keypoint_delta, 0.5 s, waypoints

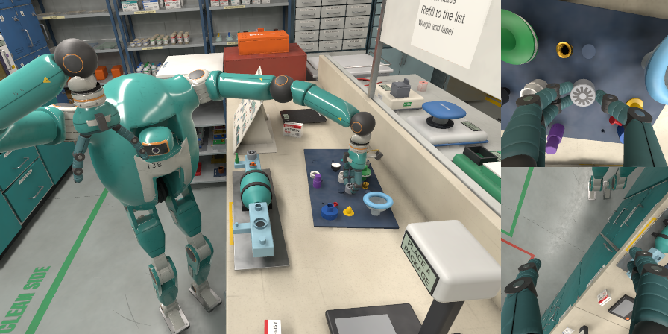R -335 369 608, 0 100 0, 78 0 63, 126, tips 0 -75 146, 12 74 147, -12 74 147. L 317 651 865, -1 100 1, 1 1 -100, 29, tips 0 23 145, 12 -24 146, -12 -23 147. Base. Camera 694, -2 54 84, 100 5 0

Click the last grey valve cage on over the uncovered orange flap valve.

R500500500 L335425541484500517516501482t500484495i500512497m500513497 B500500500
